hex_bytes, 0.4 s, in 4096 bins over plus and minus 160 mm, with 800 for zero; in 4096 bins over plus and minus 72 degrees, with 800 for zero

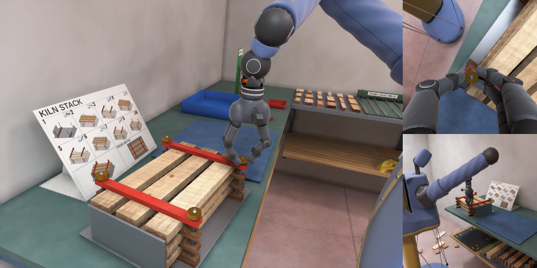R 142 361 703, 0 100 0, -100 0 -6, 20, tips 0 -21 176, 15 22 178, -15 20 178. Base. Camera 1372, 2 39 92, 100 -5 0

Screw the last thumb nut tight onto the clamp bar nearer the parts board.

7EE81C7FE7FF8033F6C828007B880280083E80380084C802800800800
